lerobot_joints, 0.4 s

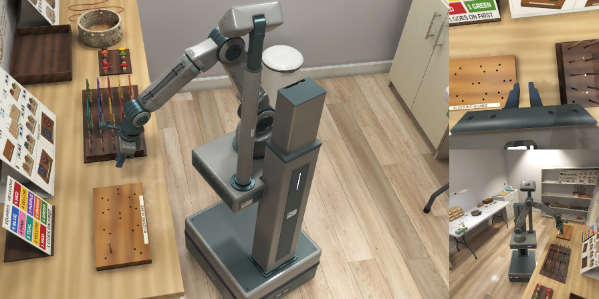R joints -86 17 -2 107 -9 37 24, 135 526 116, 14 31 -94, 92 -40 0, 18. Torso joints 389. Base. Camera -1066 977 1458, 56 -42 -71, -56 -82 4
{"j1.pos": -85.9, "j2.pos": 17.1, "j3.pos": -1.8, "j4.pos": 107.1, "j5.pos": -9.3, "j6.pos": 37.2, "j7.pos": 24.1, "grip.pos": 17, "t1.pos": 389.2, "forward.pos": 0.0, "left.pos": 0.0, "turn_left.pos": 0.0}

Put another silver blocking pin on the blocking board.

{"j1.pos": -71.0, "j2.pos": 11.7, "j3.pos": -1.3, "j4.pos": 114.7, "j5.pos": -2.1, "j6.pos": 33.9, "j7.pos": 4.6, "grip.pos": 17, "t1.pos": 389.2, "forward.pos": 0.1, "left.pos": 0.0, "turn_left.pos": 0.0}
